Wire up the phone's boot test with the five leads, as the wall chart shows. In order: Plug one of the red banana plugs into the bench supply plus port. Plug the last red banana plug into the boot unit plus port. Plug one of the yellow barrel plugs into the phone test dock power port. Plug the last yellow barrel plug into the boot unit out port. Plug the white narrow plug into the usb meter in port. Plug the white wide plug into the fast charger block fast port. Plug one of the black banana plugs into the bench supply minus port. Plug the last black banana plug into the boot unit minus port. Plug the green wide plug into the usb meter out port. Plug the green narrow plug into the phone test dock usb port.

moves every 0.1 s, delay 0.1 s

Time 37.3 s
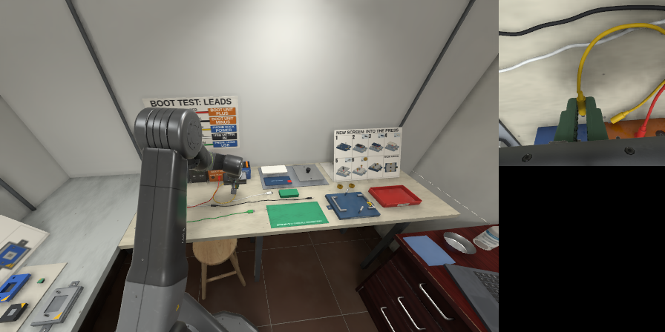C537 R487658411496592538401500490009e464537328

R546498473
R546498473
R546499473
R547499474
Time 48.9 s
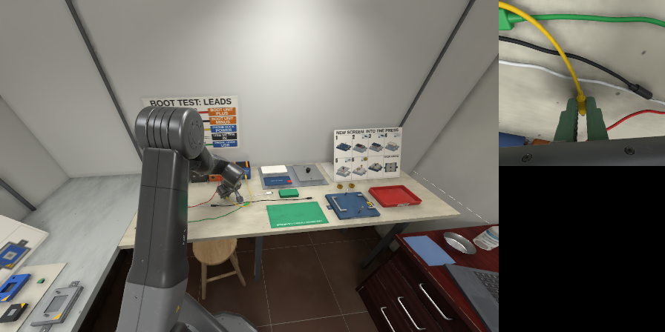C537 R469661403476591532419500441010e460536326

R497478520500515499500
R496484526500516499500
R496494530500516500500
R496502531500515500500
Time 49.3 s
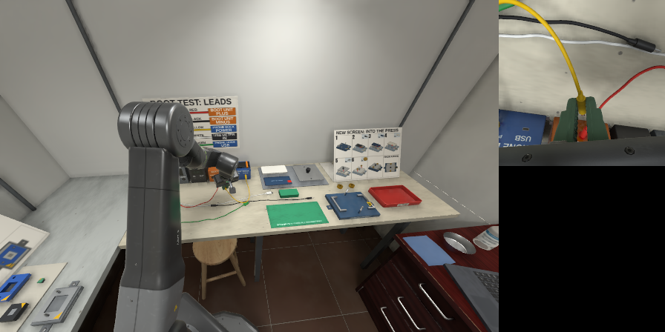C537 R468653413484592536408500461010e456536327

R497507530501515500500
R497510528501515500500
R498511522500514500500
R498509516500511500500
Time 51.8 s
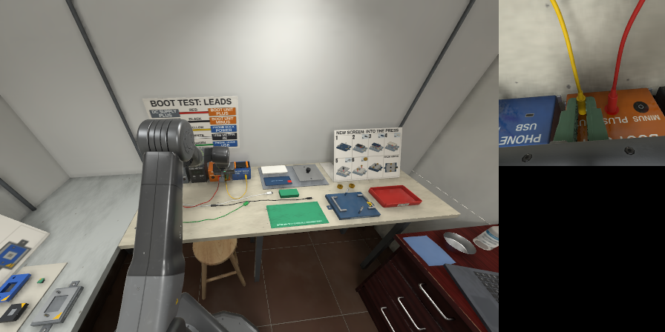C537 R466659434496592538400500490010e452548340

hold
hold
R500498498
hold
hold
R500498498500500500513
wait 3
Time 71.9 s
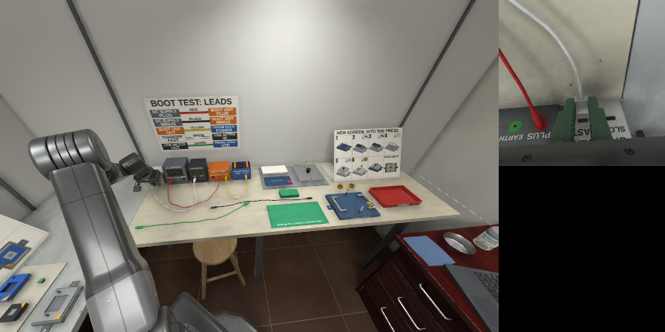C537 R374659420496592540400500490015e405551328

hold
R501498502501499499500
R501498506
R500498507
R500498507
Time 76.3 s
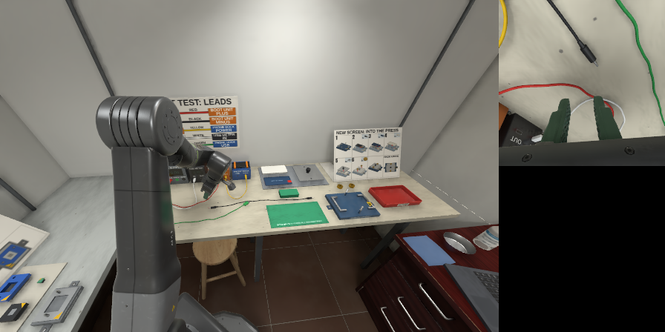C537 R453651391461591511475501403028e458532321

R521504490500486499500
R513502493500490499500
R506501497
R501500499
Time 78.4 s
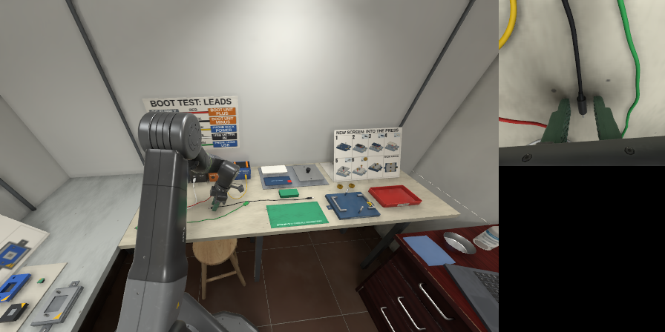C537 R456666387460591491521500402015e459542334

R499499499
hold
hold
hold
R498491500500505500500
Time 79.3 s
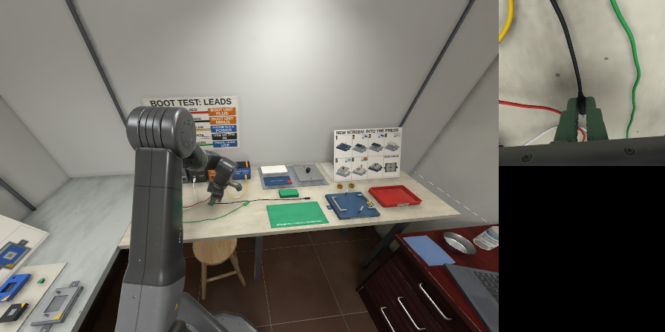C537 R451659389460592500499500400009e456536328

R479487512500520500500
R478490512500520501500
R477492512501519501500
R477494513501519500500
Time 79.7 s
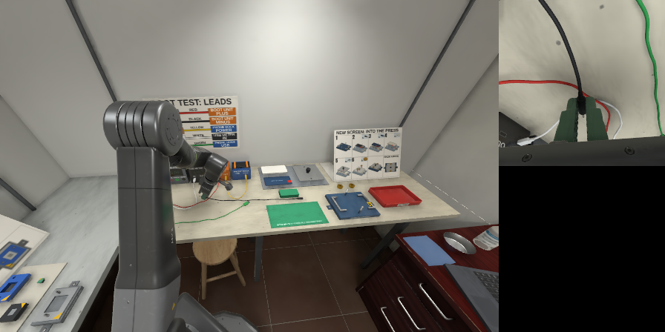C537 R442654395461591512470500405009e451533324

R477495513500519500500
R477496513500519500500
R477497513500520500500
R477498513500520500500
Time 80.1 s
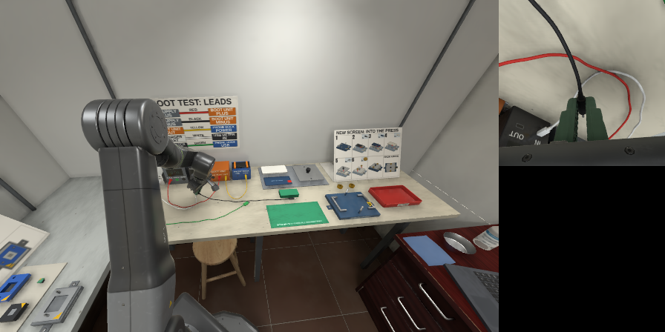C537 R432653401467592523443500418009e444532322

R477499513501520500500
R478500513501519500500
R478501513500519500500
R478502514500520500500
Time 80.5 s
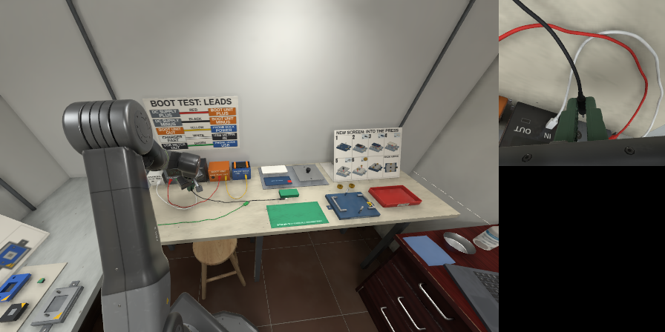C537 R422653407475592531422500438009e437534323

R478502514500520500500
R479503514500520500500
R480504515501520500500
R482506516501519500500
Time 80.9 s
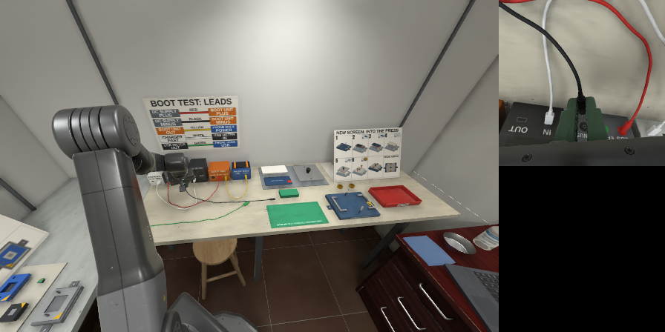C537 R413655414486592537407500464009e428538325

R484506516500519501500
R488507515500517501500
R493507513501514500500
R497504507501508500500
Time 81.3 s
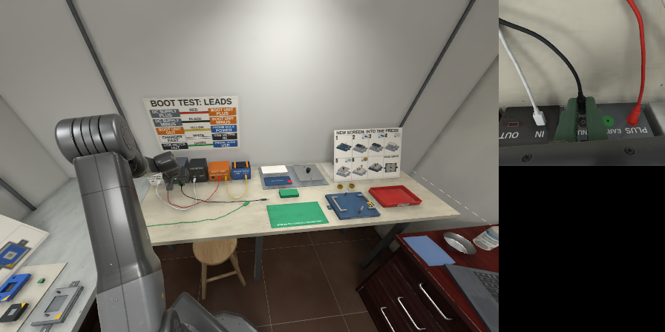C537 R408658421495592540401500488009e422544329

hold
hold
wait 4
R501498498
hold
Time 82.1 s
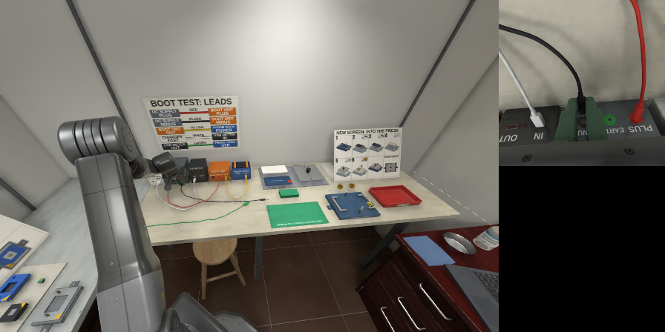C537 R407659422496592540401500490009e422544330

R501499499
hold
hold
hold
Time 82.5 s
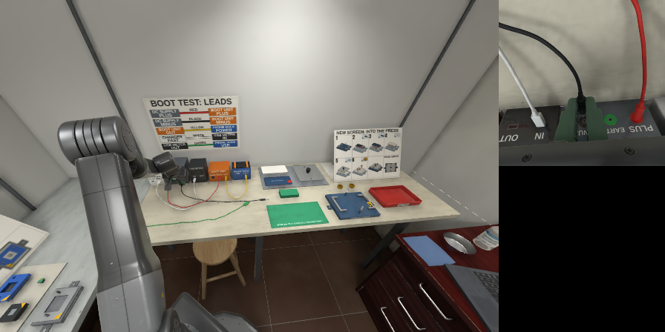C537 R408659422496592540401500490009e422544330

R500499502
R499499506499500500500
R499499508
R499499508
R500499508
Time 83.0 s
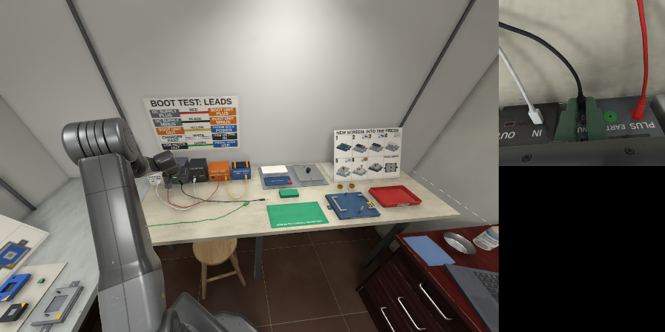C537 R407659425496592539401500490009e421546332

R500499508
R499499510
R499499510
R499498508502500500500
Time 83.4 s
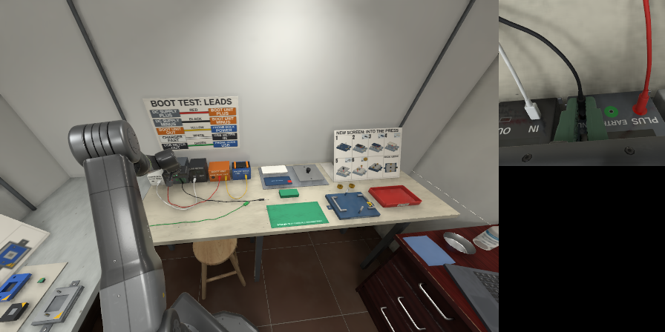C537 R407659428496593538401500490009e421548334

hold
hold
R500498501
R500498499
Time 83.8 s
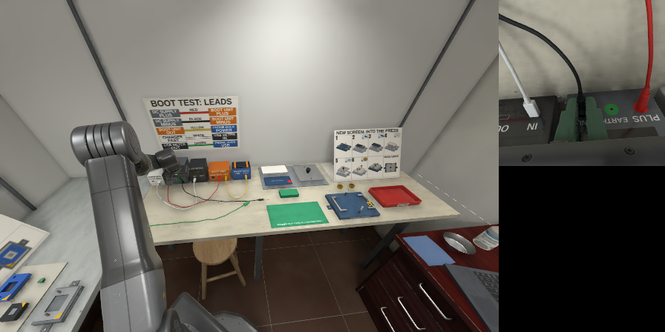C537 R407659429496592538401500490009e421548334

R500498498
hold
hold
hold
R501498499500500500514
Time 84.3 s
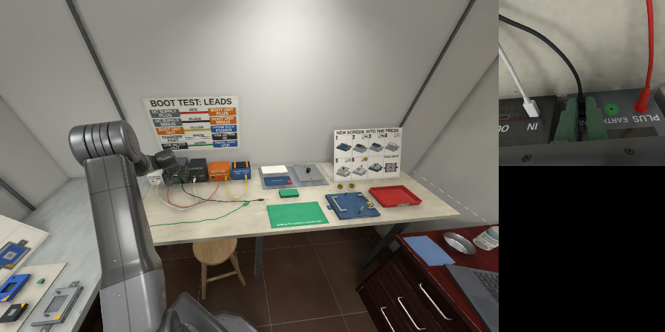C537 R407659428496592539401500490009e421548333

hold
hold
hold
hold
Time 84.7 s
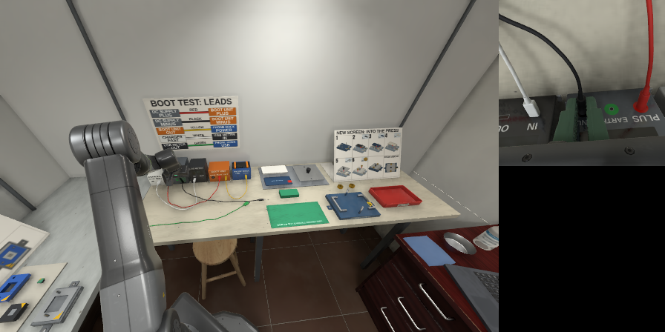C537 R407659428496592539401500490023e421548333

hold
R500498498501501500500
R504493495501505500500
R509486491500509500500
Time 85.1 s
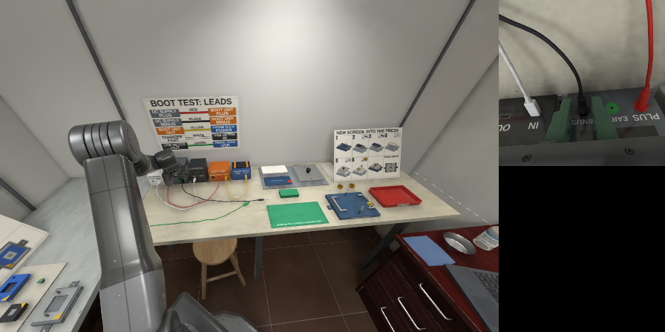C537 R408658428497592540400500493023e422547332

R519483488500513500500
R530484486500516500504
R542487485500517500500
R550489483500517500500
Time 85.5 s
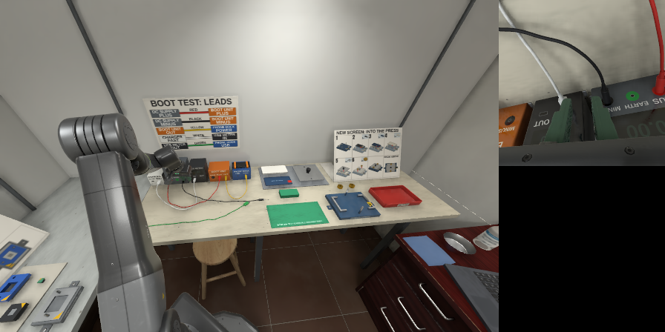C537 R420651422506592539401500515023e427540328

R554492483500517500500
R555494484500517499500
R556497484500517499500
R556498484501517500500
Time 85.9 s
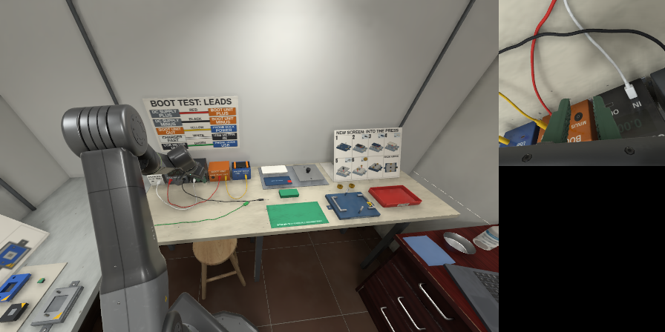C537 R444649416516592536408500540027e436535324

R556498485501517500500
R555499485500517499500
R555500485500517499500
R555500485500517499500
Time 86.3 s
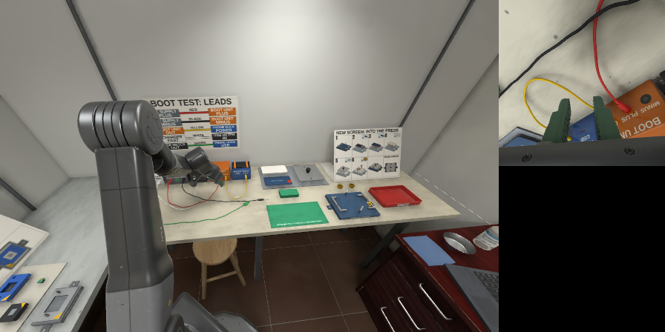C537 R468649410525591532422500562027e445533324

R556501484500517500500
R555502485500517500500
R553503486500517499500
R550503486500517499500
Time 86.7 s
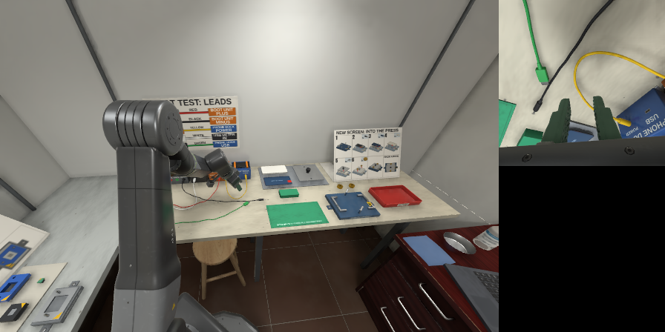C537 R492650403532592524440500580027e455534324

R544503487500517499500
R536504489500516499500
R526504492500514500500
R519502494500512500500
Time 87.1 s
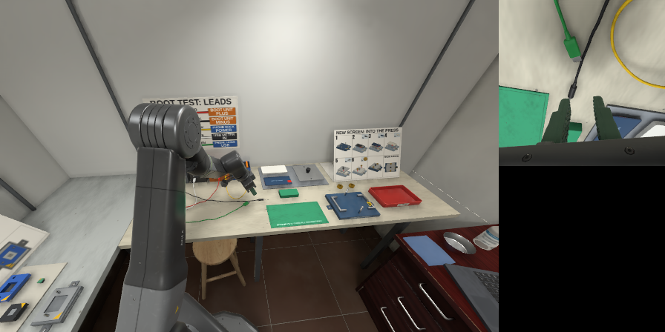C537 R508652399537592516461500592027e462536327

R510501496
R503500498500502499500
R499499499
hold
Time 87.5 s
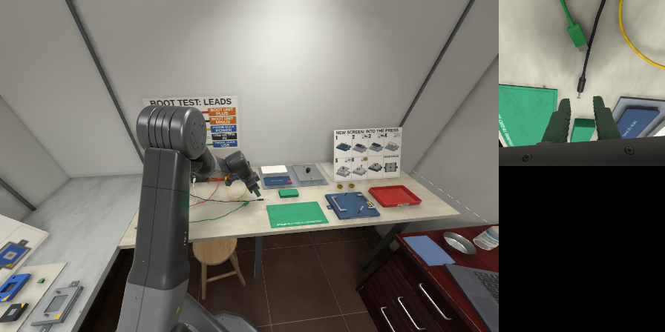C537 R511652398539591513466500594027e463537327

hold
hold
hold
R499500499
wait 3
R503507501500503500500
R506514503500505500500
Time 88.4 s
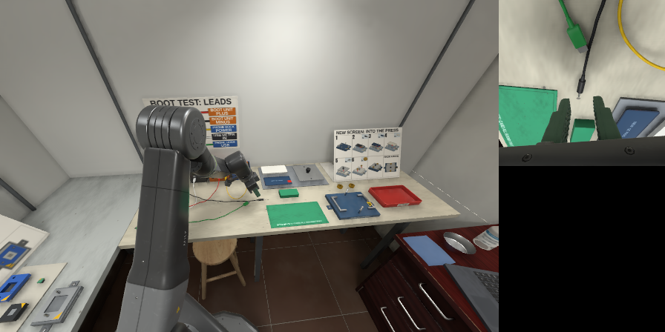C537 R511653398539591513467500594027e463538329

R507518503500507500500
R506518501501509500500
R506518500501510500500
R506516500500509500500
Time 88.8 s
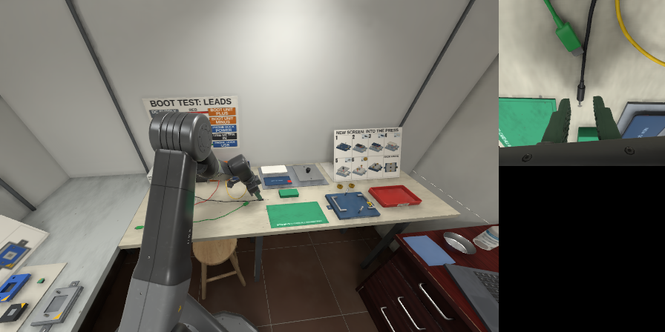C537 R514661399540591509479500598027e466544334

R504513500500508500500
R502508499500507500500
R501503499
hold
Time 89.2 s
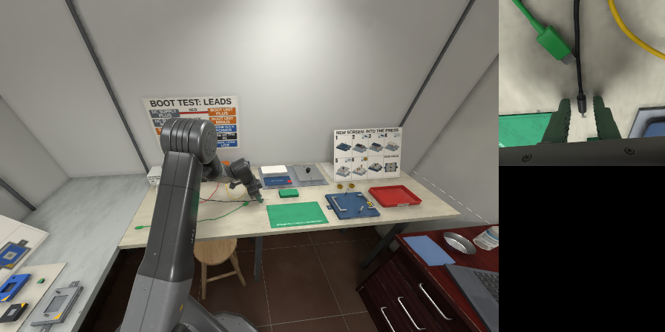C537 R516666399540591504490500599027e466547338

hold
R500499499500500500473
hold
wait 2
R499500499
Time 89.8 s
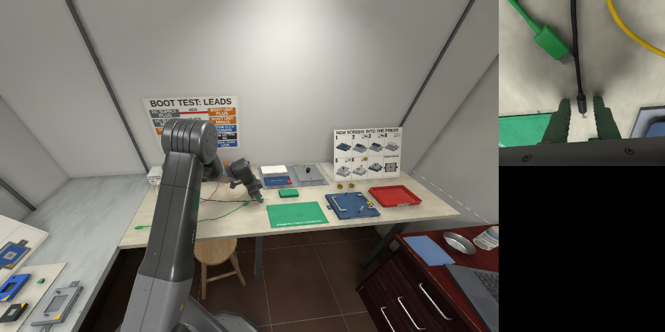C537 R516666399540591504490500599011e467547338

hold
hold
hold
R498491500500495500500
R496482501500489500500
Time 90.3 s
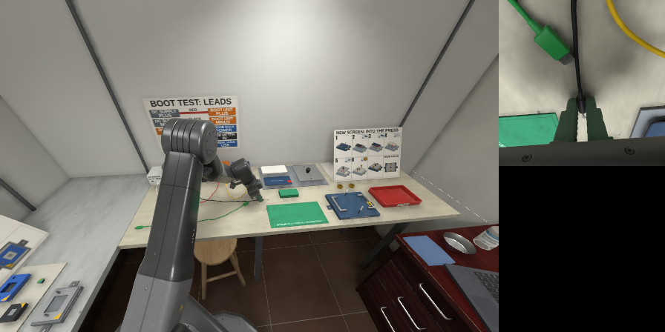C537 R516666399540591504489500599010e466546337

R491474503500486501500
R485472505500483501500
R479474508500482501500
R475477509500482501500
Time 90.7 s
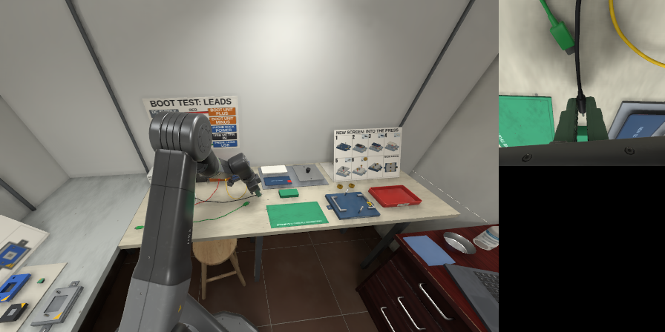C537 R511655401538592513466500594010e463539330

R472481510500482501500
R469485510500482500500
R468488509500482500500
R467491510499482501500
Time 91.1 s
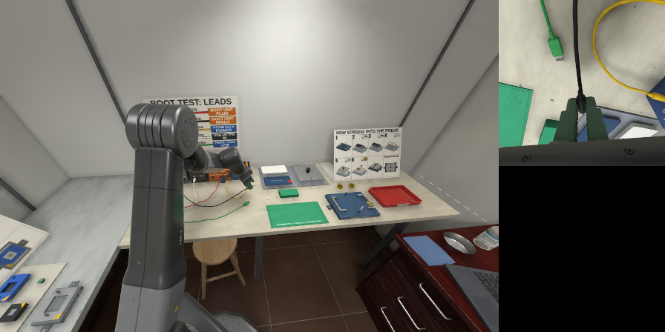C537 R498648406532592523442500582010e457534325

R466494510499482501500
R466496510500482501500
R466498510500482501500
R466500510499482501500
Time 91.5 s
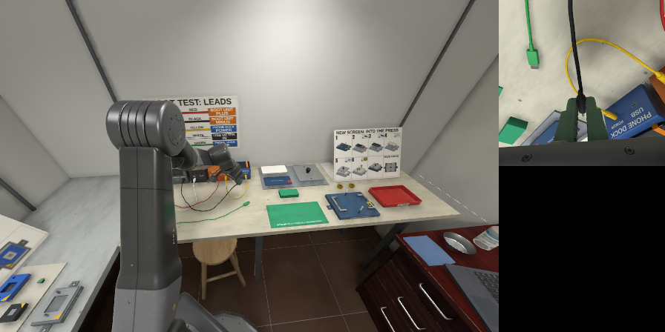C537 R484646411524593530422500563010e452533324

R466502510499481501500
R466504509500481501500
R467506509500482500500
R467508510500482500500
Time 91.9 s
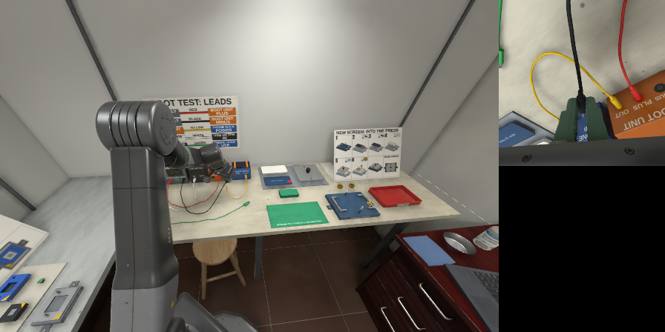C537 R469647415514593534408500538010e447535325

R468510511499482501500
R469512511499482501500
R471515512500482500500
R475517513500482500500
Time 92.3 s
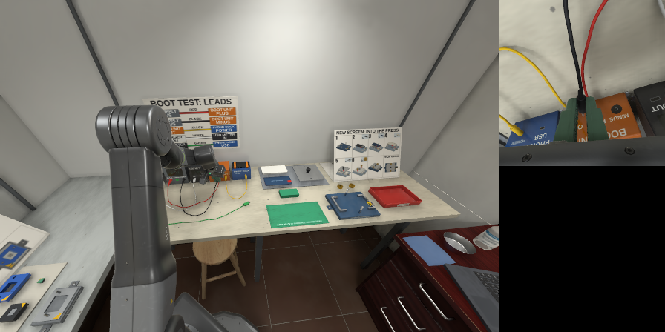C537 R455652421504593535401500512010e443539330

R483515513499485501500
R490511511500488501500
R496505506500493500500
hold
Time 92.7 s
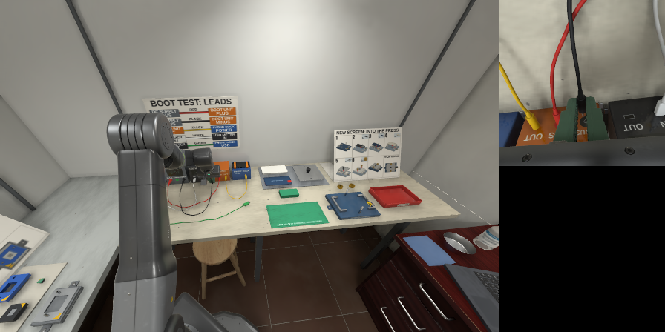C537 R448659426497594535400500491010e442544335

hold
hold
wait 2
R501499498
hold
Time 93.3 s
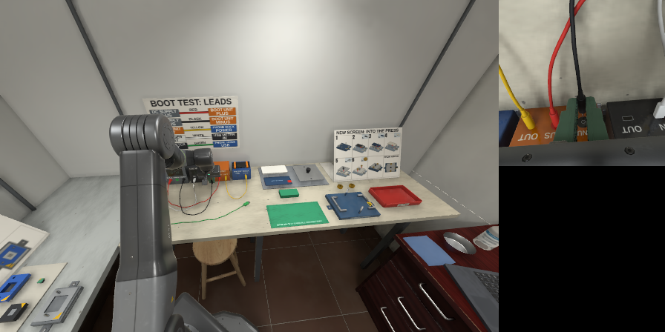C537 R448659426497594535400500490010e442544335

hold
hold
R500498503502500500500
R500498506504499500500
R499499508
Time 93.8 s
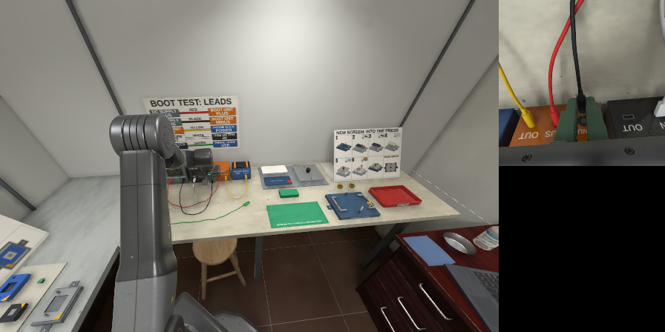C537 R448658428496593537401500490010e442544335

R499499508
R499499508
R499499508501500501500
R499499510
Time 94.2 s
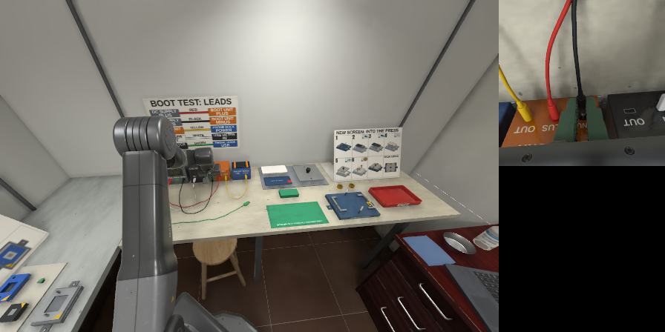C537 R448659431496593537401500489010e442546338

R499499510
R499499509
hold
hold
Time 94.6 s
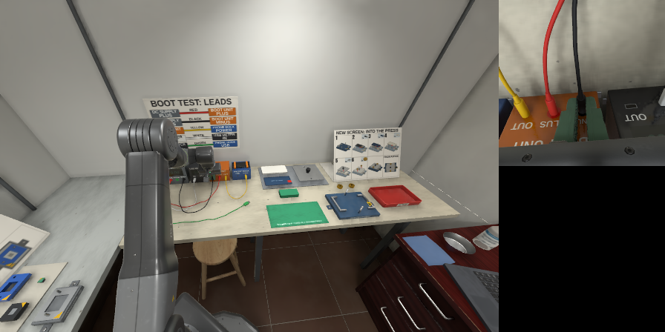C537 R448659433496593537401500489010e442547339

R500499501
R500499498
hold
hold
hold
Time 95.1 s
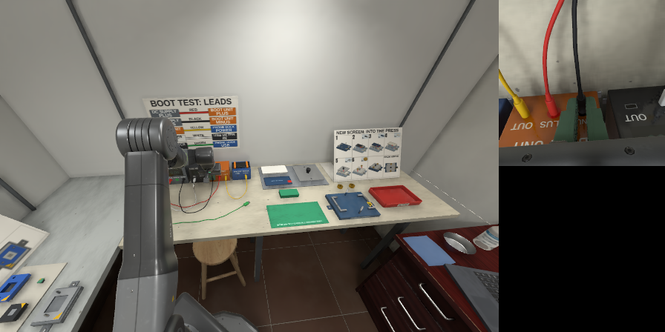C537 R448659433496592538401500489010e442547338

hold
hold
R500498498
hold
hold
R500498498500500500513
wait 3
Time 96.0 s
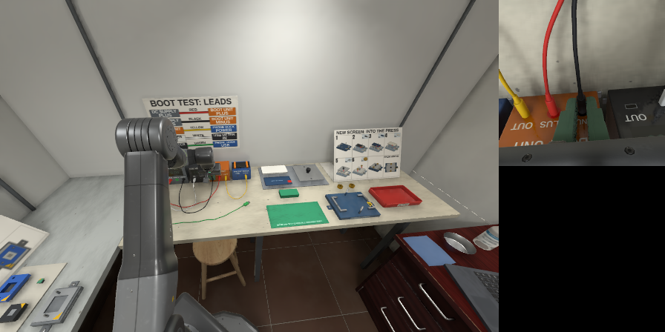C537 R448658432496592538401500489023e442546338

hold
hold
R501496496500503500500
R503488492500506500500
R509483486501509500500
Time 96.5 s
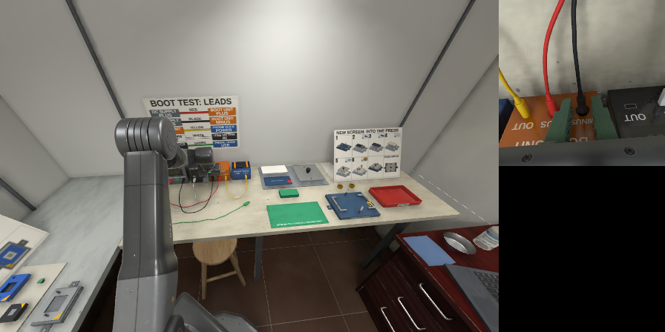C537 R448657432497592538400500492023e442545336

R516482479501513500500
R523483473500514500509
R529487469500514500500
R534492467500515500500
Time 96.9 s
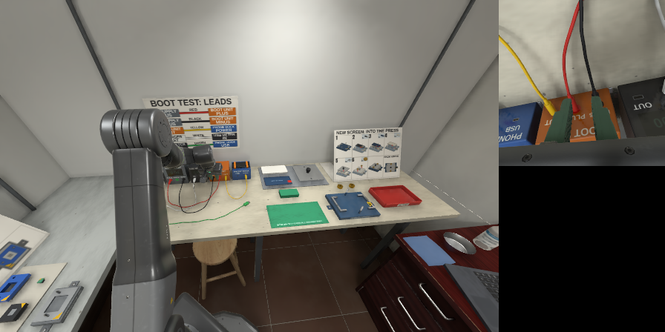C537 R456650422504592539401500511023e445536327

R535496467500515499500
R535498467501515499500
R535500467501514500500
R535502467500514500500
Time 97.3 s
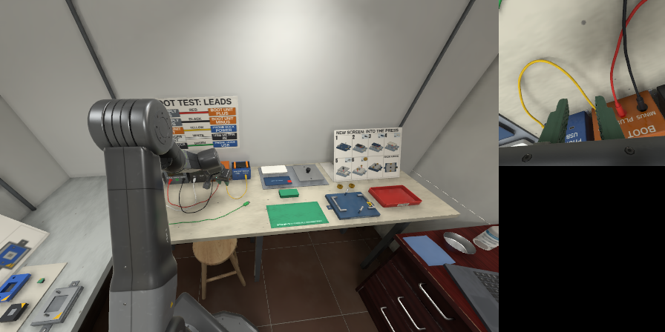C537 R471649408513592538406500533032e451531320

R535503468500515499500
R533504470500515499500
R530505473500514500500
R524505478501513500500
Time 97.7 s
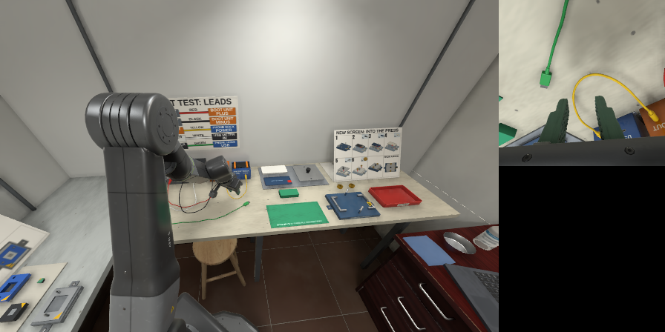C537 R486651395521592534415500553032e456528316

R517505483500511499500
R510504489500508499500
R504502495
hold
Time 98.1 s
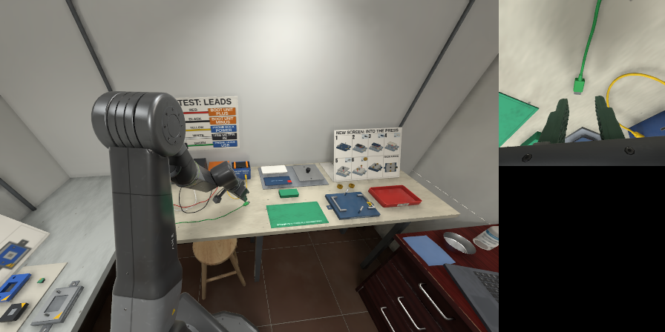C537 R493653389526591531424500565032e458528316

hold
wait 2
R499500500
hold
hold
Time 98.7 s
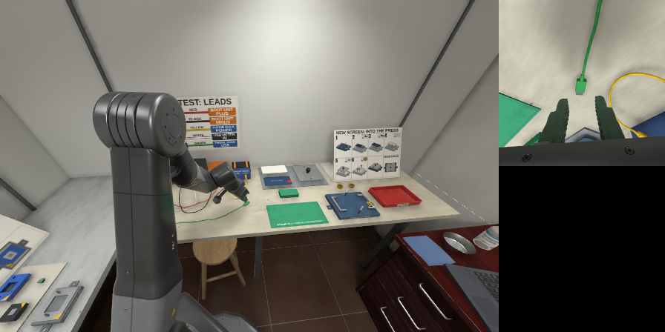C537 R493653389526591531424500564032e458528316

hold
R502507502500502500500
R504515504500505500500
R504518505500507500500
R504517505500508500500
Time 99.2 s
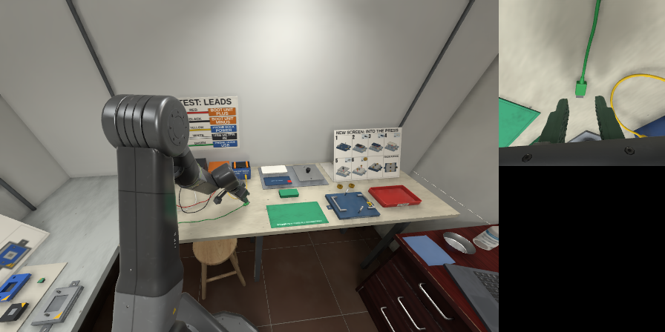C537 R494657391528591530427500568032e459532322

R505517504500509500500
R505517503500508500500
R503513501500507500500
R502507501501506500500
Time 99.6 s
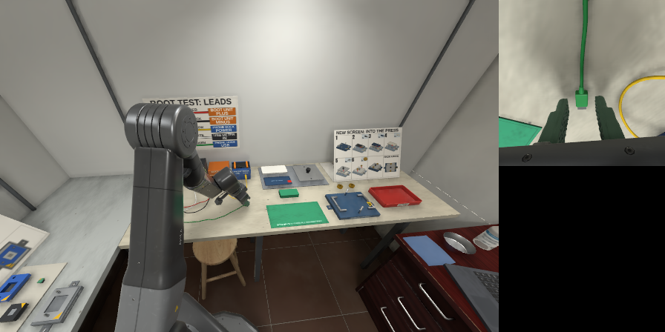C537 R496665392531592526436500577032e460537328

R500503500
hold
hold
R500499499500500500468
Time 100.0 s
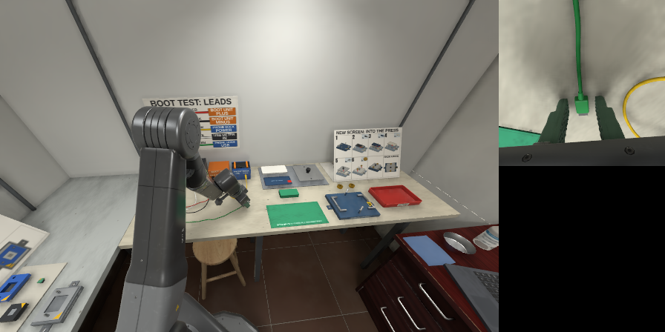C537 R496666393532591525439500579032e460538329

hold
hold
hold
hold
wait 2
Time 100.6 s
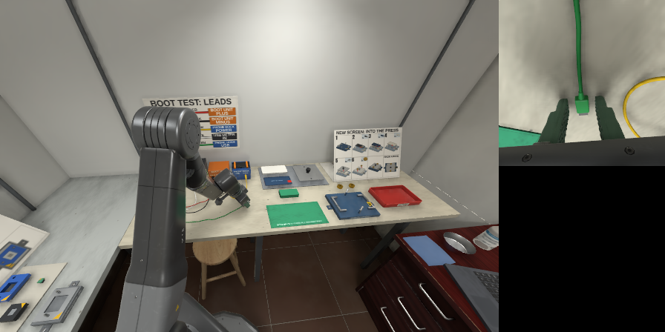C537 R496666393532591525439500579021e460538329

hold
hold
hold
R498491502500496500500
R496482505500491500500
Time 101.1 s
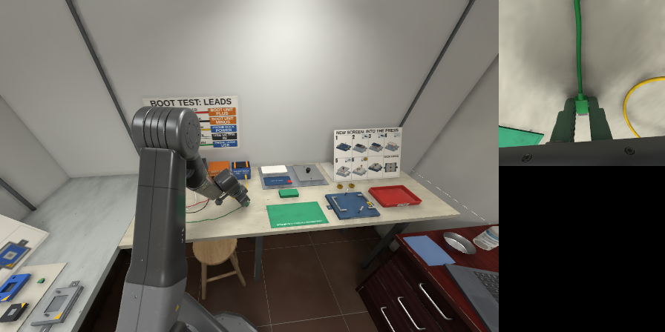C537 R496665393531591526437500578015e460537328

R490474509500487500500
R484471513500485500500
R473470518500484499500
R464472521500484500500
